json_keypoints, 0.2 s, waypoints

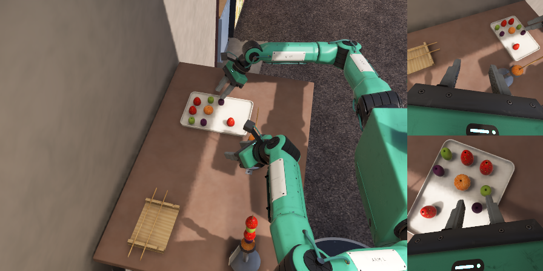R 555 -580 72, 55 21 -81, 36 -93 0, 39. L 521 -122 260, 51 -57 -65, -74 -67 0, 53. Base. Camera 608 678 1228, 1 -66 -75, -100 -2 0
{"right": {"points": [489.2, -606.1, 169.3, 544.2, -552.6, 72.4, 565.7, -607.9, 72.2]}, "left": {"points": [459.8, -54.1, 337.2, 494.2, -146.5, 259.7, 548.5, -97.5, 259.7]}, "base": [0.0, 0.0, 0.000]}

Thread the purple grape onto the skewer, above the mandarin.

{"right": {"points": [489.2, -605.0, 169.4, 544.2, -551.9, 72.3, 565.6, -607.4, 72.3]}, "left": {"points": [459.8, -54.1, 337.1, 494.2, -146.6, 259.6, 548.4, -97.5, 259.6]}}
